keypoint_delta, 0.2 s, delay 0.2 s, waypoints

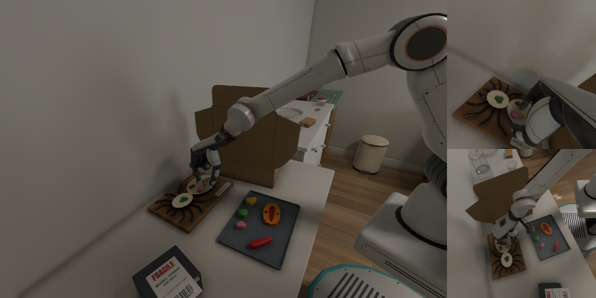R -84 453 631, -7 99 -14, -84 2 54, 22, tips 21 36 176, 21 98 178, 9 61 105, -14 57 93, -31 56 84. Camera 549, -2 46 89, 100 3 0

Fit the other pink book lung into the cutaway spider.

R507486491496501503504501499t500500500i500499500m500500500r500500500l500501500
